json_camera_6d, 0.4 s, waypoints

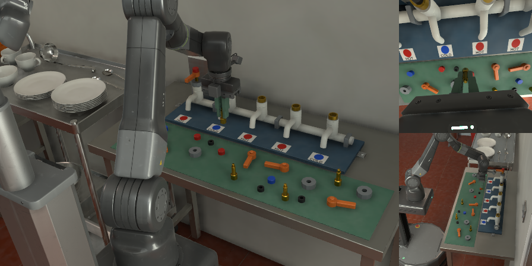R 71 -61 1503, 9 84 54, 82 25 -51, 11. Base. Camera 894, -9 -83 -55
{"arm": {"position": [0.071, -0.061, 1.503], "rotation": [0.562, -0.490, 0.667, 0.823, 0.247, -0.512], "gripper": 0.011}, "base": [0.000, 0.000, 0.000]}

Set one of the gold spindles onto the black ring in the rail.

{"arm": {"position": [0.091, -0.159, 1.578], "rotation": [0.562, -0.494, 0.664, 0.823, 0.250, -0.511], "gripper": 0.000}, "base": [0.000, 0.000, 0.000]}
